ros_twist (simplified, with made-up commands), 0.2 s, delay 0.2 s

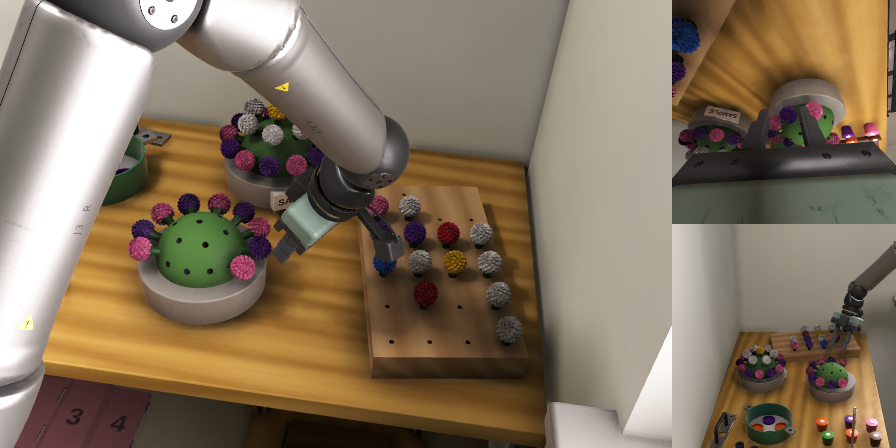R 502 -176 123, 30 41 -86, -87 49 -7, 37. Camera -218 -307 736, 78 9 -62, 14 -99 4

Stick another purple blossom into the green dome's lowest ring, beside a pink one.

twist: {linear: {x: 0.106, y: -0.119, z: -0.009}, angular: {x: -0.58, y: 0.44, z: -0.07}}
gripper: {position: 0.038}
